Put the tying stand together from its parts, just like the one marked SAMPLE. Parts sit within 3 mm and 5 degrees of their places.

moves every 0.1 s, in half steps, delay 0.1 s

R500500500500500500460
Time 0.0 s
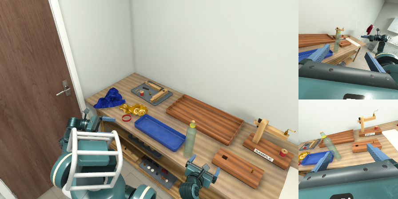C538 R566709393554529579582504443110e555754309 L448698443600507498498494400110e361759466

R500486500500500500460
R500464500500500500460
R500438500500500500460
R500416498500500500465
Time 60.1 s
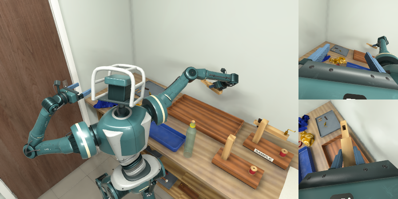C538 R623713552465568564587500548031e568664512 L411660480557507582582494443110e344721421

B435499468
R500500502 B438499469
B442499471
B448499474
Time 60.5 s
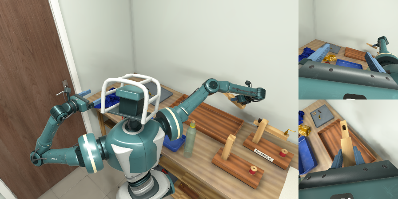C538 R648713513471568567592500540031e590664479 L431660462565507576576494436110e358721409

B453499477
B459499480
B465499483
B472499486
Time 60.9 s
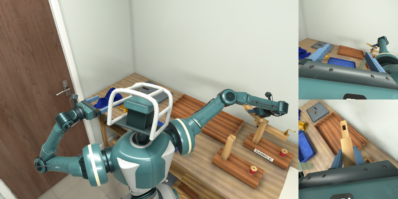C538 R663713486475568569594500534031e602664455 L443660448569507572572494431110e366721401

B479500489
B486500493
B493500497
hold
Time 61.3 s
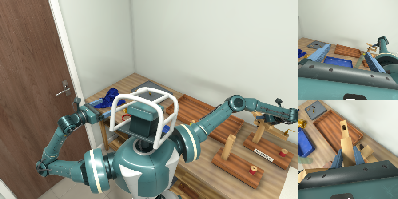C538 R668713476477568569595500532031e607664447 L447660443571507570570494429110e369721397

hold
hold
hold
R494506480500494500500
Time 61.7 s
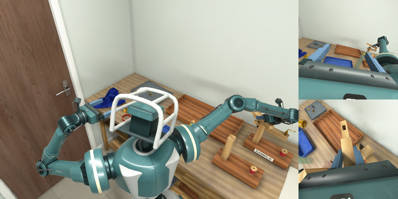C538 R667713476477569569595500532031e606664447 L446660444571507570570494429110e369721397

R487516456500486500500e512502482
R480526432500480500500e518496465
R476534415500476502500e521494451
R473540406500474502500e524498446
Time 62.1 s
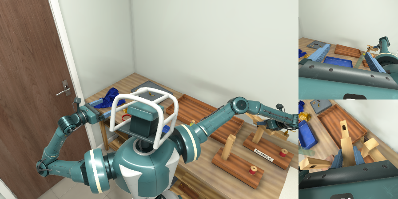C538 R664718462468568565590500544031e610663440 L446660444571507570570494429110e369721397

R472542404500474500500e522500445
R470546401500474500500e519502443
R468546401498476502500e519504443
R466546403498474502500e517506442
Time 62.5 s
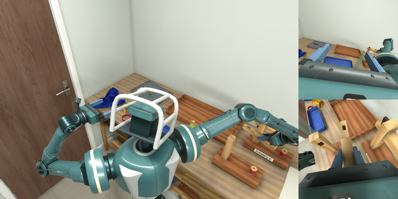C538 R658727441456568558580500560031e614664427 L446660444571507570570493429110e369721397

R462544410500474500500e515504440
R461540426500474500500e508498446
R461532444498478500500e501490459
R470518469498486500500e496488481
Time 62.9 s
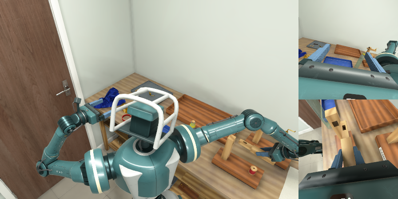C538 R650735426446567551569501572031e616664418 L447660443571507570570494429110e369721397

R480508489498492500500e497492497
R490504498
R494502499500498500500
R498498500
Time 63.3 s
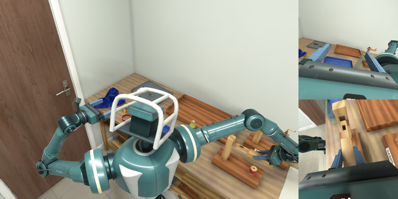C538 R646738423444568547565501576031e615662416 L447660444571507570570493429110e369721397

hold
hold
R500500500
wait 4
R500500502
hold
hold
hold
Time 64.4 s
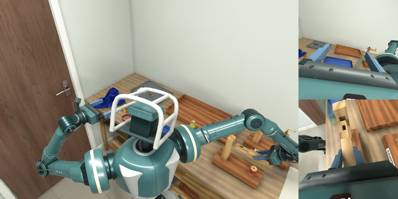C538 R646738423444568547565501576031e615662416 L446660443571507570570494429110e369721397

R495496503
R493492505
R492492507
R493492505
R492494507
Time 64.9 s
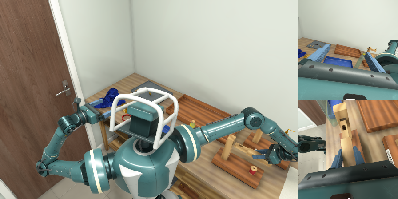C538 R645736424444568547565501576031e614660417 L446660443571507570570494429110e369721397

R492498507
R490500506
R490500508
R492498507
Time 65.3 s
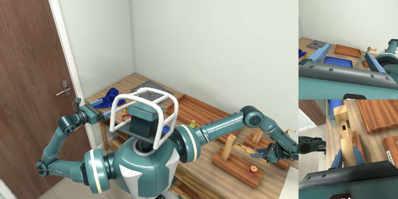C538 R643736426444568547565501576031e613658418 L447660443571507570570494429110e369721397

R493498505
R493498505
R492498507
hold
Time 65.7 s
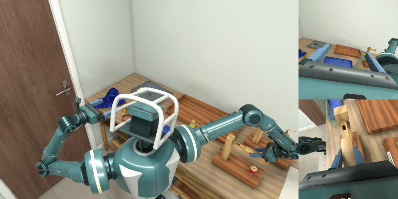C538 R642736427444569547565501576031e612657419 L447660443571507570570494429110e369721397

hold
hold
R492498507
R482498515500500500500
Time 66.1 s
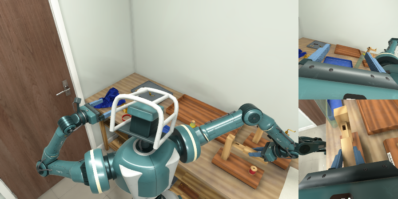C538 R641736427444569547565501576031e612656419 L447660443571507570570494429110e369721397

R475496519
R473496523500500498500
R470498526
R467498528
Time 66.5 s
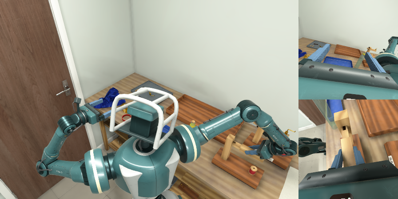C538 R636736432446570547565500576031e608651422 L447660443571507570570494429110e369721397

R468498526
R470498524
R478498518
R488498510
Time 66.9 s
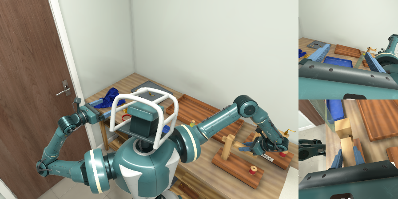C538 R630736438446570547565500576031e605647424 L446660444571507570570494429110e369721397

R495498505502500502500
R498496502
R498496502
hold
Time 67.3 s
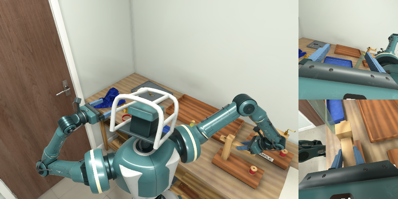C538 R629736439446570546565500576031e605646424 L447660443571507570570494429110e369721397

hold
hold
R498500502502500502516
hold
hold
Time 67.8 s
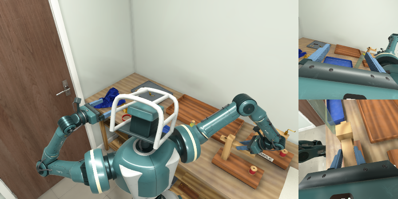C538 R628736439445569547565500576044e605647424 L446660443571507570570494429110e369721397

R500500498
R503494497
R508482493
R510464490
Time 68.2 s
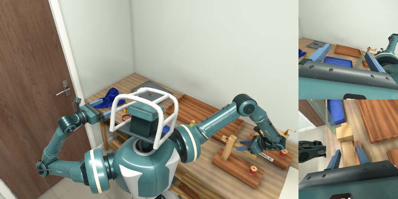C538 R629734438445569547565500576047e605646423 L446660443571507570570494429110e369721397

R513448488e484484515
R512434490e478480516
R510426494
R505428495
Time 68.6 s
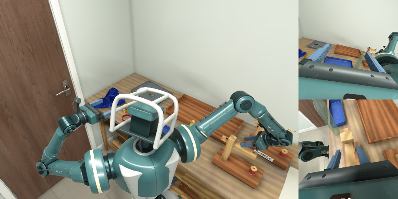C538 R631721436445569547565500576047e600642425 L447660444571507570570494429110e369721397

R501442496
R500462500
hold
hold
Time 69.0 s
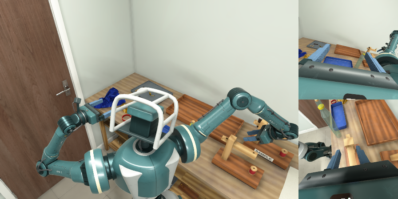C538 R631712436445569547565500576047e597638425 L446660443571507570570494429110e369721397

hold
R500500500
B501500501
B506501505
B515502512
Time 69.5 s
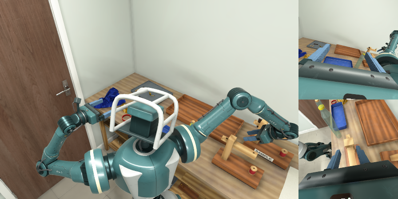C538 R631712437445569547565500576047e596638426 L446660443571507570571494429110e369721397

B526503521
B536504530
B545506537
B553507543
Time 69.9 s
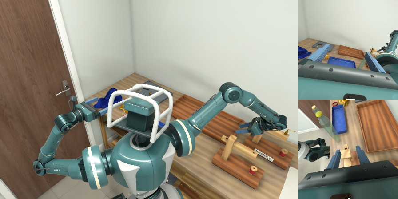C538 R621712457442569543559500581047e585638448 L436660451565507575576494435110e361721400

B558508548
B562509552
B565509554
B566510555
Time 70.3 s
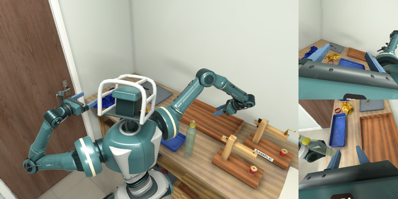C538 R594712499436569533546501589047e560638485 L413660464553507584584494447110e345721402

B565510555
B561509552
B558508549
B552507543
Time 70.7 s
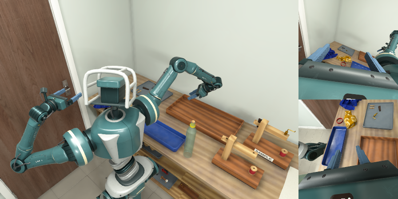C538 R559712538431569522531501595047e528638518 L385660474539507592592493461110e330721402

B545506537
B535505529
B525503522
B515501513
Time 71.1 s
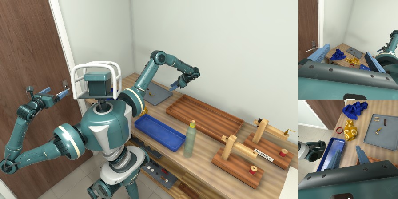C538 R533712560430569515521501598047e507638534 L367661478529507595596493471110e320721401

hold
hold
hold
hold
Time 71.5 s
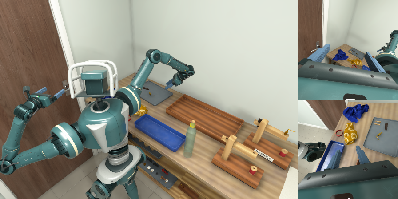C538 R530712562429569514520500598047e506638536 L365660479528507596596494472110e320721401

hold
hold
hold
R495510513500508500500
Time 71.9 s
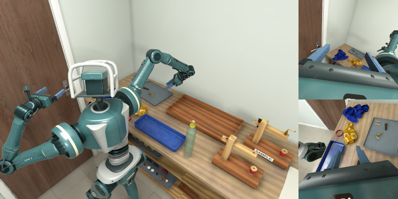C538 R530712562429569514520500598047e506638536 L365660479528507596596494473110e320721401

R488520528500516500500
R478534544500526500500
R473546560500532500500
R468554571500534500500
